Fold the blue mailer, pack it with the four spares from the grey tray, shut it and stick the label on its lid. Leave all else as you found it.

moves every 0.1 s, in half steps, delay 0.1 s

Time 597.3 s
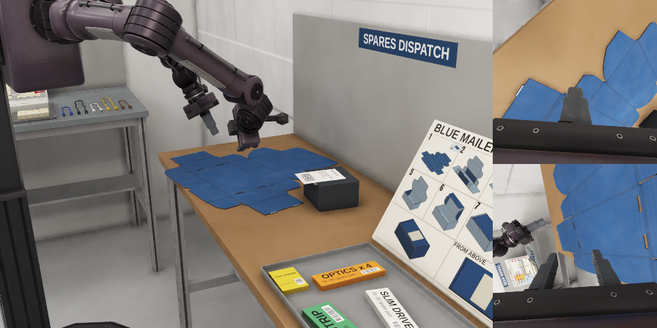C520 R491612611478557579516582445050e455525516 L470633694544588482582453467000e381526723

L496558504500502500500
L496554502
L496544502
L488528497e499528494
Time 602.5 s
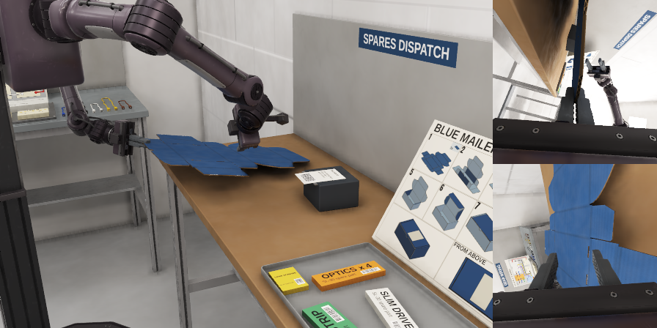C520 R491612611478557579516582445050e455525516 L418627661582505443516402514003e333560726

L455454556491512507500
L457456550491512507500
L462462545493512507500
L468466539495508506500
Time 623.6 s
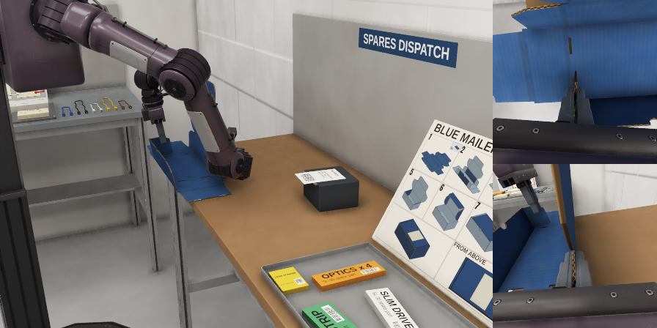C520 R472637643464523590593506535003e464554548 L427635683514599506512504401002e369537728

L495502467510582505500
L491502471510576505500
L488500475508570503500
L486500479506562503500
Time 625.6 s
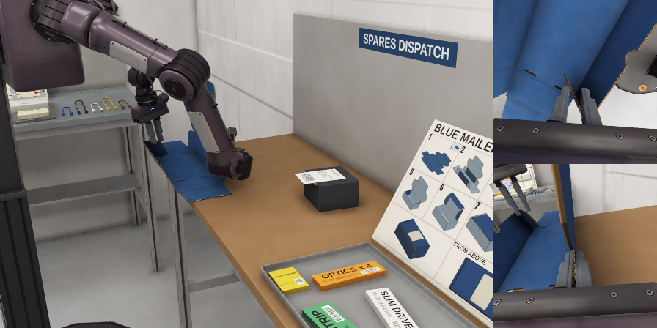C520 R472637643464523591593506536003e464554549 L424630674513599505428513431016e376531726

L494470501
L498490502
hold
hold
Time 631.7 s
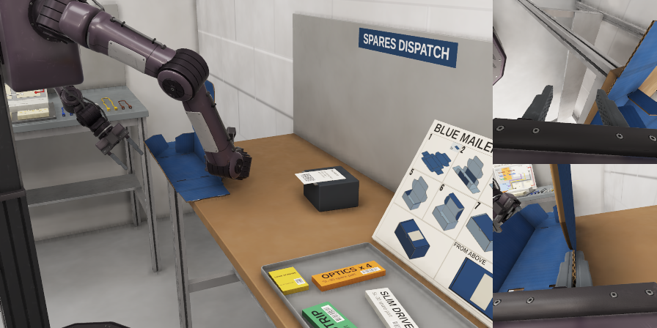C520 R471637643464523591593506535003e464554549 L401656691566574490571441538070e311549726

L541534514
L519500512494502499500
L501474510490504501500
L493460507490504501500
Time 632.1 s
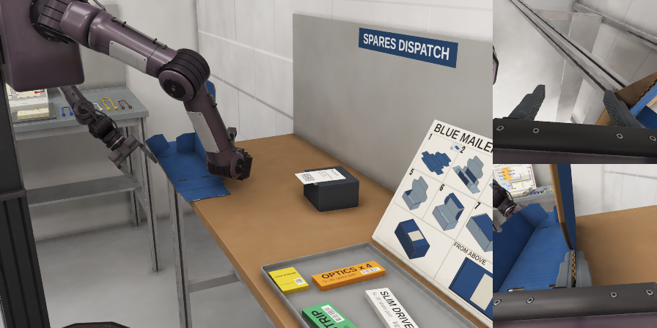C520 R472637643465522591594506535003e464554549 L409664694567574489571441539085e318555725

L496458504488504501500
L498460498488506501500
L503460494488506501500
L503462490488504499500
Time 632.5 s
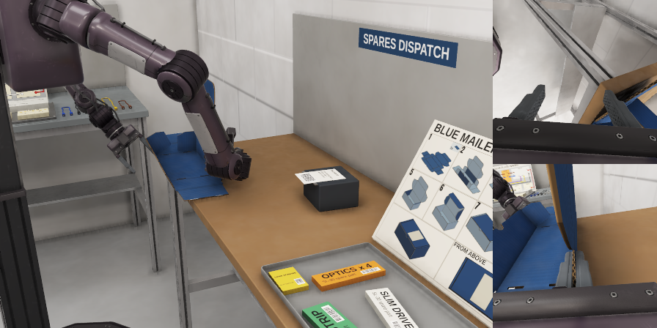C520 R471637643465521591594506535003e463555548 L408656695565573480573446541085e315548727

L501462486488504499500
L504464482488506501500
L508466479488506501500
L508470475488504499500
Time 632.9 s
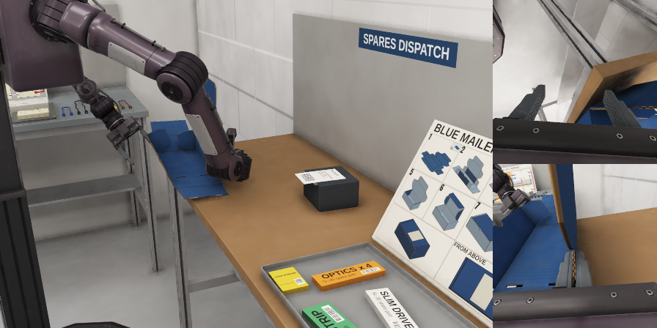C520 R471636643465520591594507535003e463556548 L408648693564572471575451543085e313544728

L509472473488504499500
L509476471488506499500
L511476471490506499521
L520458484500502498500
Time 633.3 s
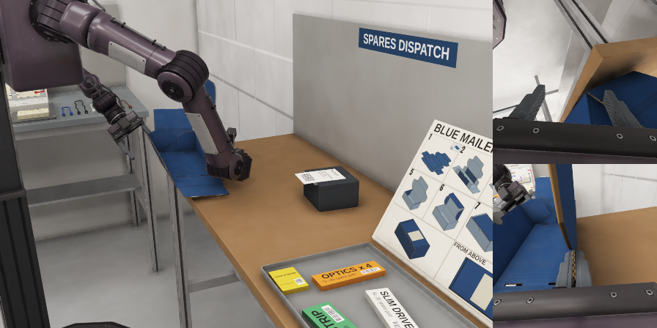C520 R472637643465521591594506535003e463555548 L410642687562569463577455545085e313543729

L528440497512496497509
L533444495518476498500
L536458485520460498486
L543472488522464496500
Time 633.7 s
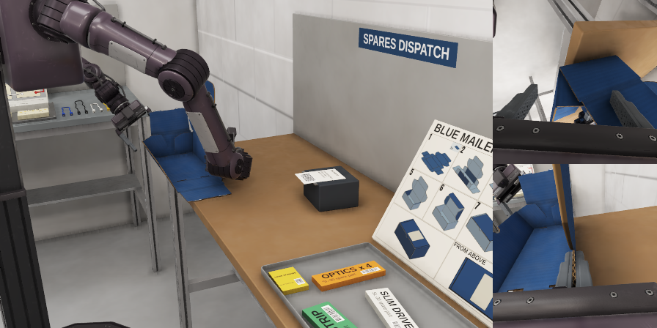C520 R471637643464522591593506536003e464555549 L416632685566570472573451548106e312540729

L553484495522480496484
L543492492520498500500
L528498485516510503491e540522504
L518504476513514511500
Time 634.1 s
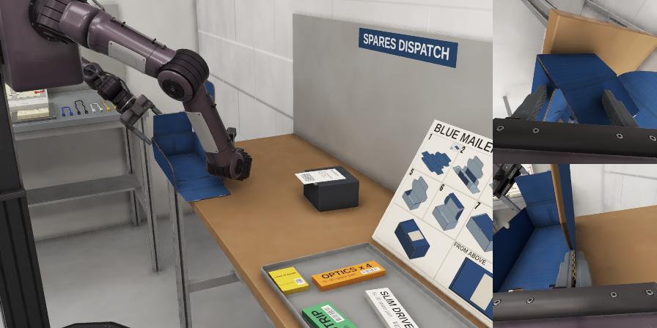C520 R472637642465523591594506535003e464554548 L426627683570571494564442550081e318548729

L511510471512514521493
L507516471510514527500
L506522474511514531494
L504526480513510529500
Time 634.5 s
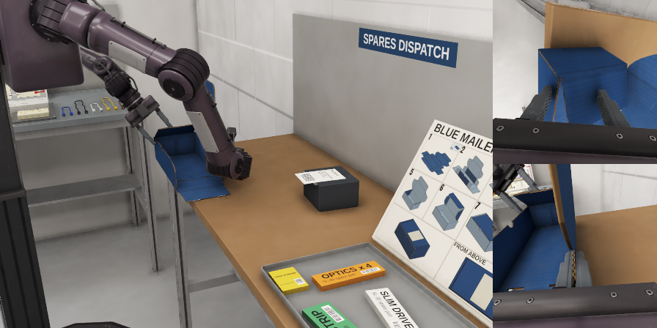C520 R472637642465523591594506535003e464554548 L429629678558581494576448538065e329552730

L503530486515504528497
L499536490516498526500
L499540492514494523500
L495550493510492523500
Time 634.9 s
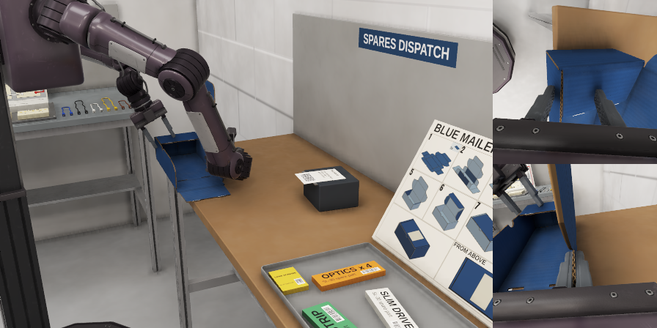C520 R472637642465523591594505534003e464554548 L430632676542591503586459530058e346558727

L494558497504490520500
L494558497498494518500
R502502502500500500500 L502502504498502500503
hold
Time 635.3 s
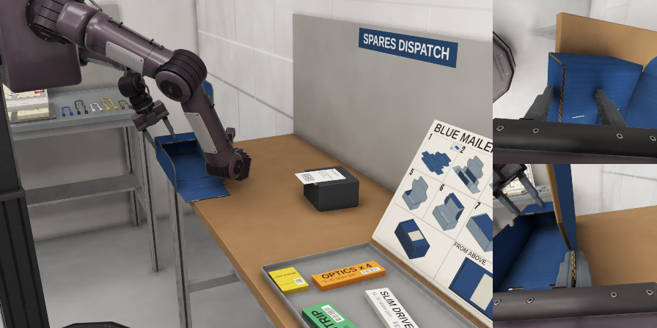C520 R472637642466523591594504534003e464555549 L430633676537591516585460534059e355562723

R502502500
L496504498
L496502498498500504497
L496502498
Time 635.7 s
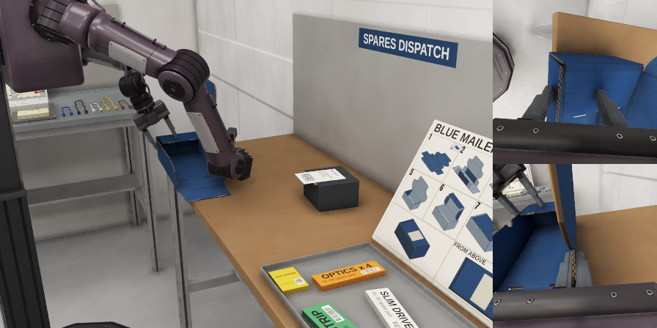C520 R473637642466523591594505534003e464554548 L431633676538591514585459533063e353562724

hold
L496502500500500502506
hold
L498502500500500500514
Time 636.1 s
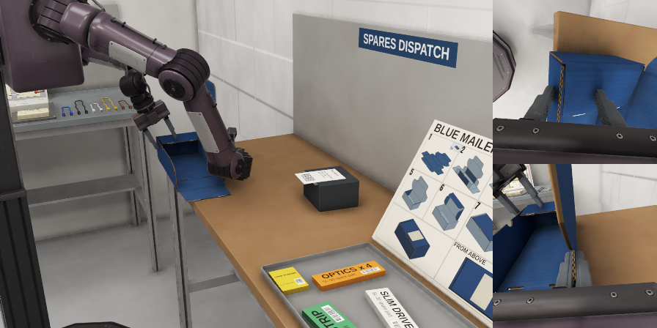C520 R473637642466523591594505534003e464554548 L431633676537592513586460533060e354562724

L498502500500500500507
L498502500498500504500
L498502502495500508500
L500508502495500508500
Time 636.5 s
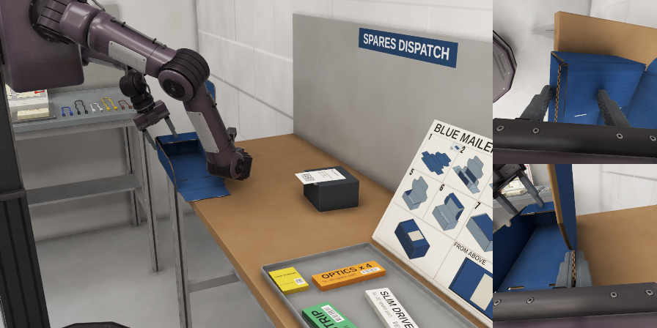C520 R473637642466523591594504534003e464554548 L431633676537592513586461533067e354562723

L500516502498502504500
L498514500
L498508500
hold
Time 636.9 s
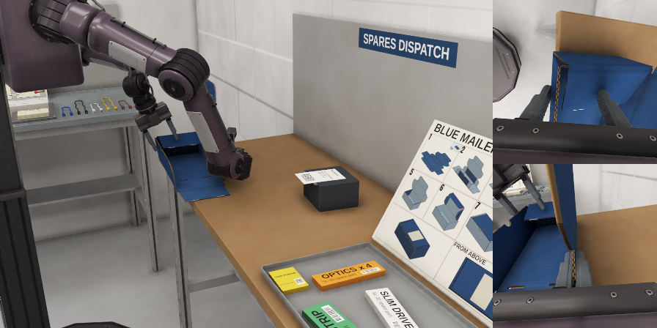C520 R473637642466524591594505533003e464554548 L431635676534593511587464533067e355562723

hold
hold
hold
hold
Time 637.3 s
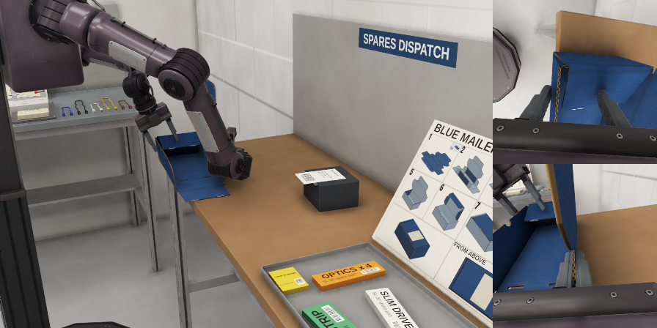C520 R473637642466524591594505533003e464554548 L431635676534593511587464533067e355562723

hold
hold
hold
hold
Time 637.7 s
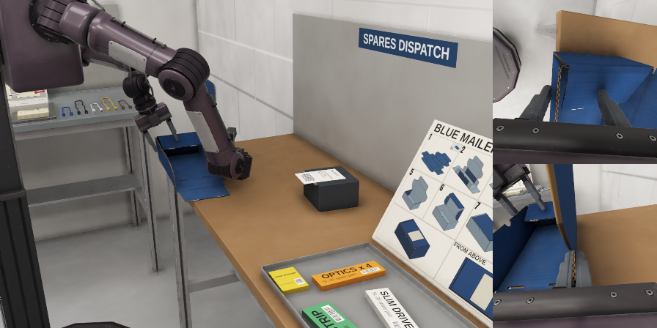C520 R473637642466524591594505533003e464554548 L431635676534593511587464533067e355562723

hold
hold
hold
hold
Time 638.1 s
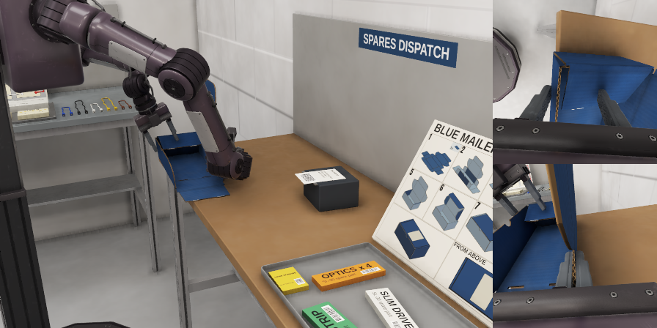C520 R473637642466524591594505533003e464554548 L431635676534593511587464533067e355562723

L502510500498506504493
L504520498495512508500
L504526500497506510500
L500526504501496510517
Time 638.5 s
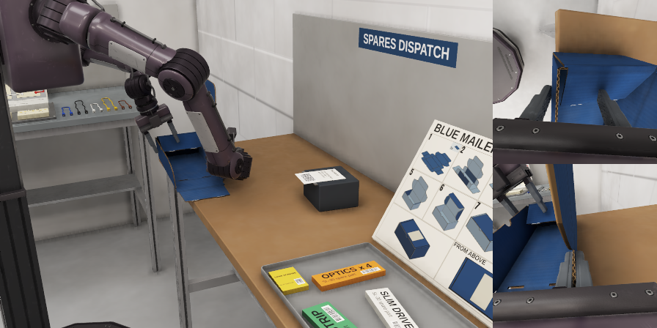C520 R473637642466524591594505533003e464554548 L432637676532594508590467530067e355562723

L500516504503494506500
L496510504504502502526
L483508512512532499500
L470510523522562500525
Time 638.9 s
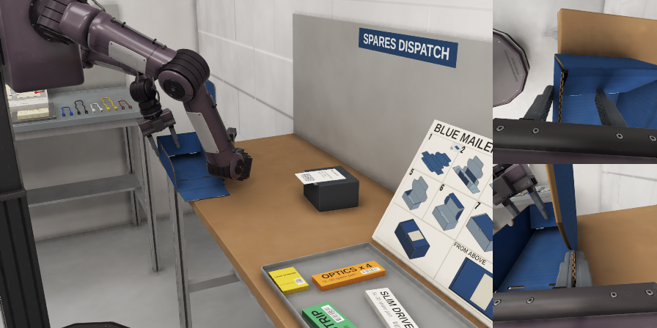C520 R473637642466523591594505533003e464554548 L432641676527596510591471530060e358563721

L477506532526576502500
L493500535528578505488
L507496537530578505500e504462516
L515496534531576507479e515462515
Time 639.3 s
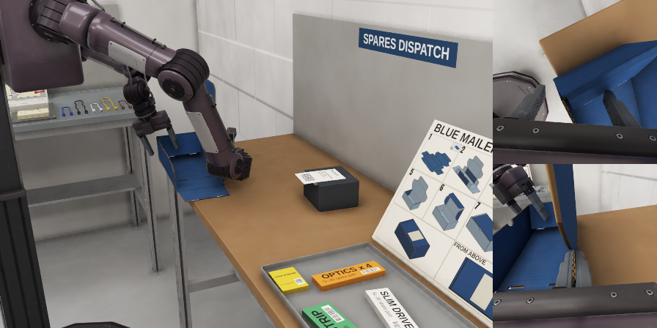C520 R473637642466523591594505533003e464554548 L428642682532594511593472475077e353557726

L525494529533576507500
L534492519533576509481
L539492512533574509500
L537496508533568509481
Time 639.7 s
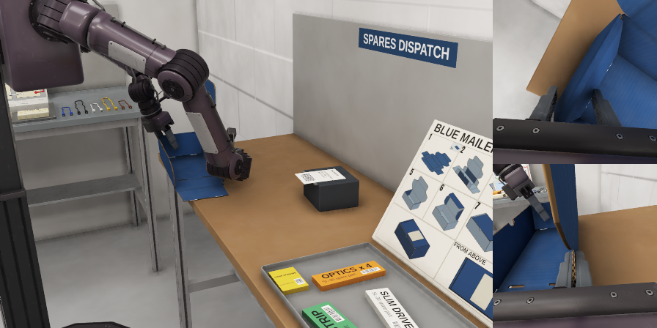C520 R473637642467523592594505533003e464555548 L434641688534593515562490422043e358550728

L528504503533540507500
L518508500530510503500
L510510503522504500500
L507514511514504499490
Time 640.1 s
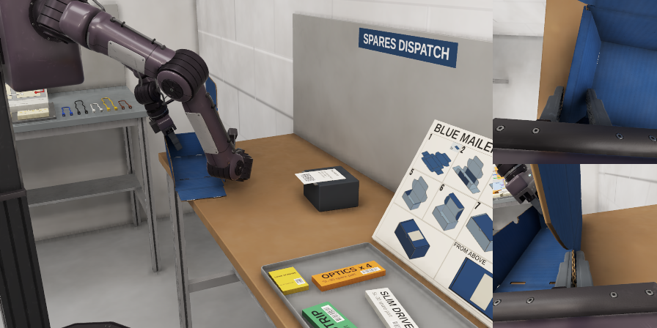C520 R474637641468523592595504532004e463554547 L438641690535590525534513407034e366549726

L507514513510502501490
L505516513506498501490
L504518504486494495500
L504518498473494491490
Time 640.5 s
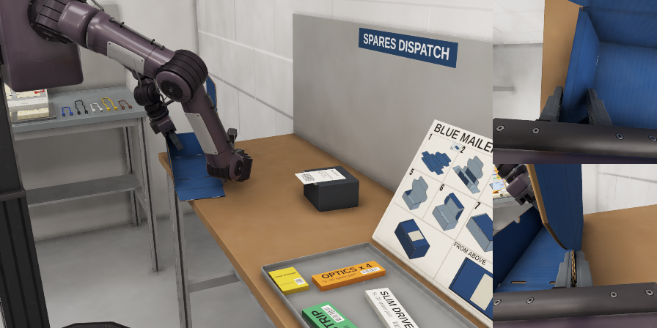C520 R474637641469523592595504531004e463555547 L439641691538589526530515406033e366548726

L504518498479496492490
L504518500492496495490
L504516500500496498490
L502516500504496498490
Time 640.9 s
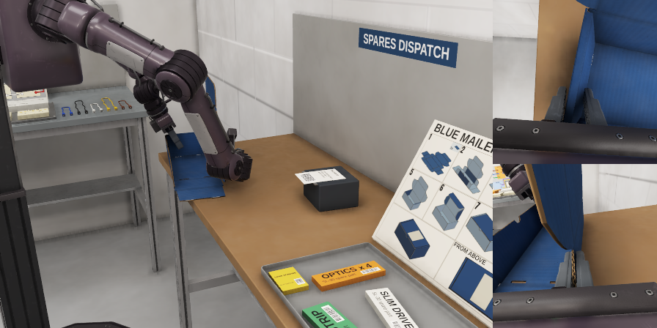C520 R474637641468523592595503532004e463555547 L440641691541590512531499405024e359546729

L502516500504496498490
L502516500504494500490
L502516500504494500500
L502514500
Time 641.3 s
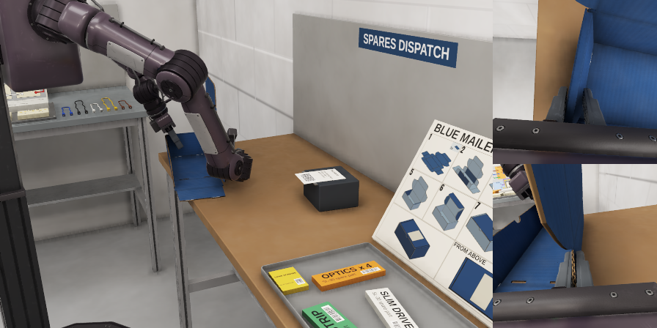C520 R474637641468523592595504532004e463555547 L440641691542590511530498405022e358546730

L494508497504492500500
L487500493
L475498488
L469498483504494502490
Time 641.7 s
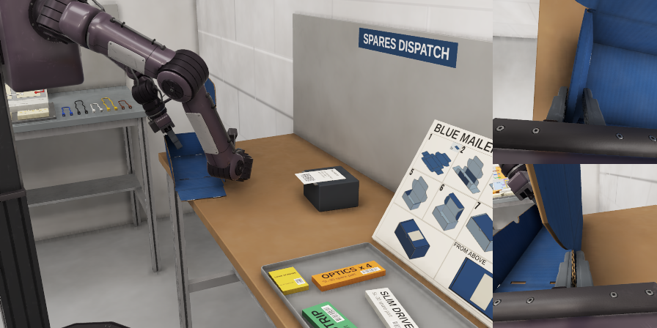C520 R474637641468523592595504532004e464554547 L438641690542590512532498405021e357546730

L463500483504496502490
L463500484504498502491e500498500
L475500492502498502491
L490500497502500502492
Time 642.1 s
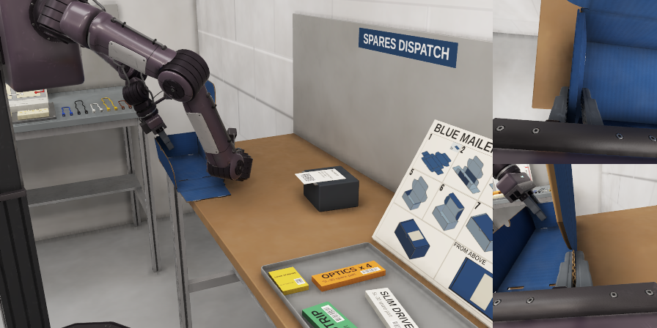C520 R473637642466523591594505534003e464555548 L432641687542590514534499406017e355546731

L496502500502500502492
hold
hold
hold
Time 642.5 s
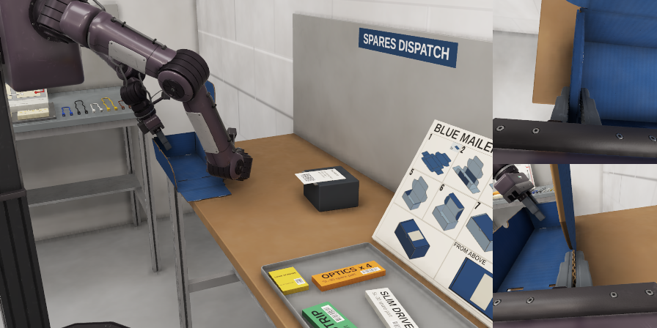C520 R472637642466523591594505534003e464555548 L431641686542590514535499406014e355546731

hold
hold
L496502504516500505500
L495500508523502510500
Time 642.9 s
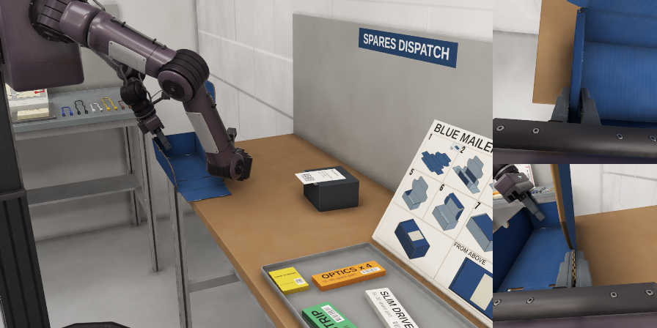C520 R472637642466523591594505534003e464555548 L430641686541590515535500406014e355546731

L497502508512500505500
L497504508496498500500
L495504506488498497500
L498502502488498497500
